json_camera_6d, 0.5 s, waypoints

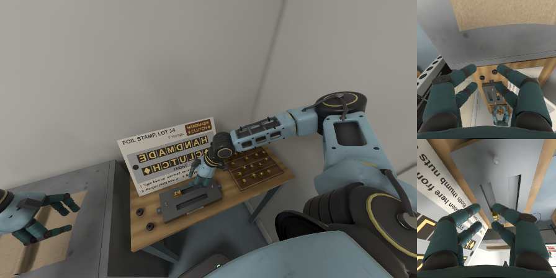R -55 167 574, -47 66 58, 12 70 -70, 19, tips 19 -18 131, 19 18 131, -19 16 131, -19 -16 130. L -407 229 393, 29 63 72, -22 -69 69, 33, tips 19 25 131, 19 -24 131, -19 -24 131, -19 24 131. Base. Head -28 45. Camera 1459, 0 -71 -71
{"right": {"position": [-0.055, 0.167, 0.574], "rotation": [0.875, 0.256, 0.410, 0.122, 0.704, -0.700], "gripper": 0.019, "thumb": [0.019, -0.018, 0.131], "index": [0.019, 0.018, 0.131], "middle": [-0.019, 0.016, 0.131], "ring": [-0.019, -0.016, 0.130]}, "left": {"position": [-0.407, 0.229, 0.393], "rotation": [-0.933, 0.354, 0.060, -0.218, -0.691, 0.689], "gripper": 0.033, "thumb": [0.019, 0.025, 0.131], "index": [0.019, -0.024, 0.131], "middle": [-0.019, -0.024, 0.131], "ring": [-0.019, 0.024, 0.131]}, "base": [0.000, 0.000, 0.000], "head": [-0.497, 0.785]}

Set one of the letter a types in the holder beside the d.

{"right": {"position": [0.139, 0.105, 0.642], "rotation": [0.742, 0.671, -0.007, -0.544, 0.594, -0.593], "gripper": 0.020, "thumb": [0.019, -0.018, 0.131], "index": [0.019, 0.018, 0.131], "middle": [-0.019, 0.018, 0.131], "ring": [-0.019, -0.018, 0.130]}, "left": {"position": [-0.407, 0.228, 0.393], "rotation": [-0.933, 0.354, 0.060, -0.218, -0.691, 0.689], "gripper": 0.033, "thumb": [0.019, 0.024, 0.131], "index": [0.019, -0.024, 0.131], "middle": [-0.019, -0.024, 0.131], "ring": [-0.019, 0.024, 0.131]}, "base": [0.000, 0.000, 0.000], "head": [-0.497, 0.785]}
